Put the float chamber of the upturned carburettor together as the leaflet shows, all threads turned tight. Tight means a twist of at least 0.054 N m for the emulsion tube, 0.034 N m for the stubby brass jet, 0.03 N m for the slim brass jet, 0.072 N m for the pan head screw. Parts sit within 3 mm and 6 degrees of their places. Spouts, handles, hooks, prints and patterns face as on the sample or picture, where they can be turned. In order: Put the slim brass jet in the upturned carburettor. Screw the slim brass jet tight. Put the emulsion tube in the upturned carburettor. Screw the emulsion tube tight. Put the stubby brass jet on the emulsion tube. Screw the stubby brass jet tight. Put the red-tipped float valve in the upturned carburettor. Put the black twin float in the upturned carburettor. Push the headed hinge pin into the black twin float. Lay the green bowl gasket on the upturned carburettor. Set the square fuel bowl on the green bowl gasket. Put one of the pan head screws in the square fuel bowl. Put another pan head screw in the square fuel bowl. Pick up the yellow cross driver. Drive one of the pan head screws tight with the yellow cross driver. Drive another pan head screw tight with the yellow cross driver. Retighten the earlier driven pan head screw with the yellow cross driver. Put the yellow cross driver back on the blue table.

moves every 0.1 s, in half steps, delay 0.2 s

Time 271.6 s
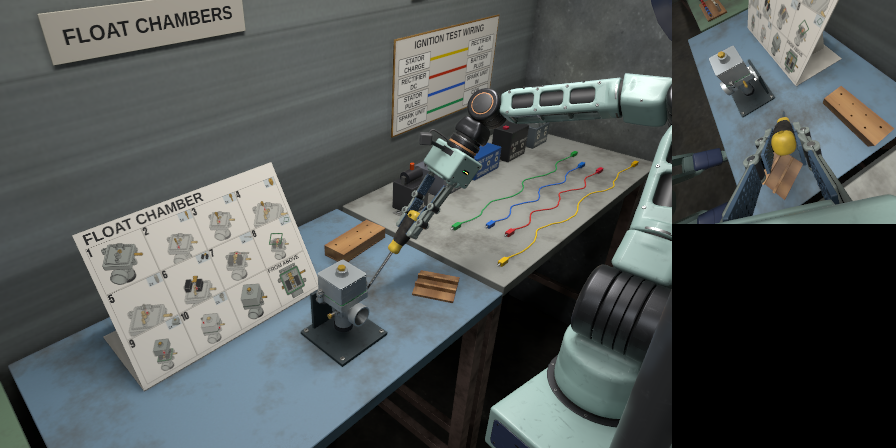C531 R537638480447582478455495589031e643567442

R459396462540442487500
R458408456539438486500e437460493
R453414450537434484500
R450422442534432482500
R446428433530430480500
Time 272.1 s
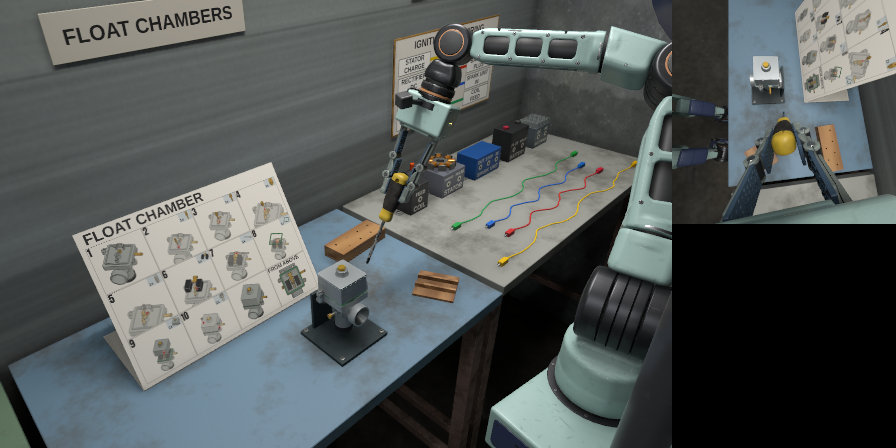C531 R527611469470594487414479546031e626554438

R444436422526428477500
R443446410521430478500
R449458409515438480500
R461474418509456484500
R475494439505474489500
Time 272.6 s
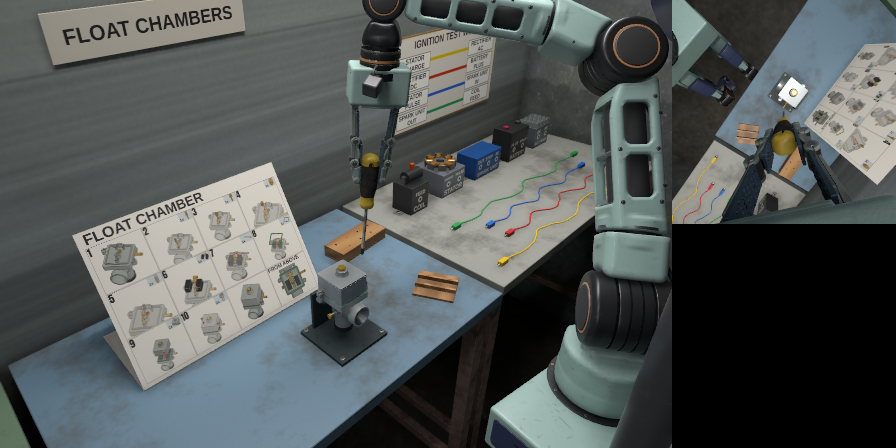C531 R512595447496600498402495480031e599547435

R490512468502488496500
R496518488
hold
hold
hold
